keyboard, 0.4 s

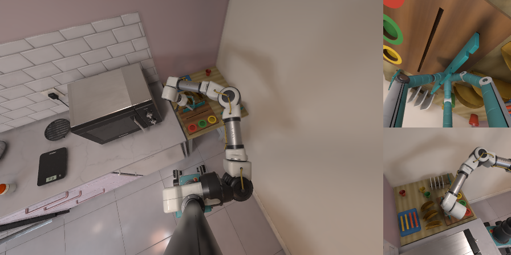R 14 867 549, 51 82 25, -43 -1 90, 0, tips 0 -9 198, 4 4 198, -4 4 199. Base. Camera 1815, 0 92 38, 100 0 0

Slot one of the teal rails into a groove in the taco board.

> a1 f11 s1 k1 j1 z32
